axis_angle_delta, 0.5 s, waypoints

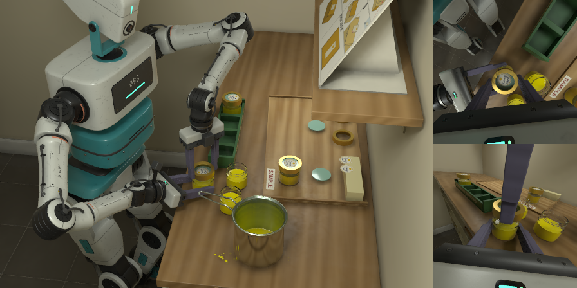R 366 12 22, 40 85 -34, 90 -43 0, 65. L 367 12 81, 0 0 -100, 50 86 0, 70. Base. Camera 1087 -1220 1290, -38 69 -61, 88 47 -1

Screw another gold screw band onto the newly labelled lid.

right position: 0.0 0.0 0.0; rotation: -0.29 -0.36 -0.89 0.6; gripper: 5.4
left position: 0.0 0.0 -0.6; gripper: 6.0
base: 0.0 0.0 0.0
